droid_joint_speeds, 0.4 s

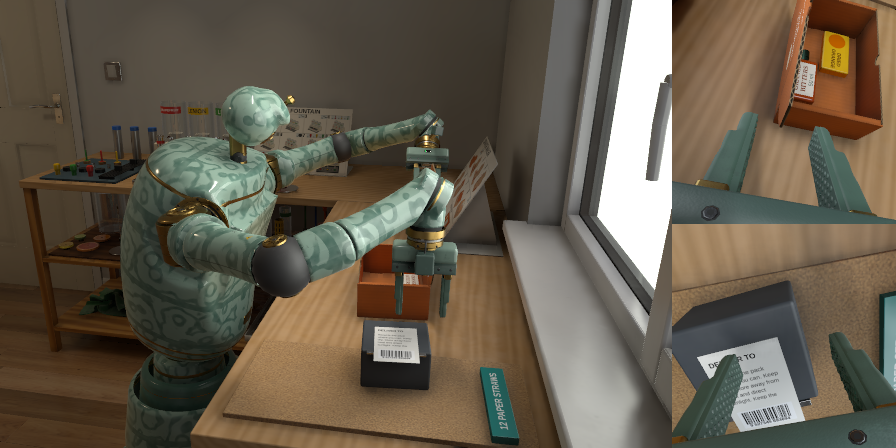R joints 117 44 -82 91 145 -137 6, 585 -268 128, 0 -8 -100, 100 5 0, 67. L joints 118 62 -82 85 165 -99 -27, 577 261 204, 5 -73 -68, -100 -8 1, 40. Torso joints 149. Base. Camera 591 -1223 610, -16 93 -32, 99 17 1

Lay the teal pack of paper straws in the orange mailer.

[-0.24, -0.29, 0.32, -1.15, -0.56, -0.08, -0.92, 0.39, 0.00, 0.00, 0.00, 0.00, 0.00, 0.00, 0.00, 0.63, 0.000, 0.000, 0.000, 0.000]
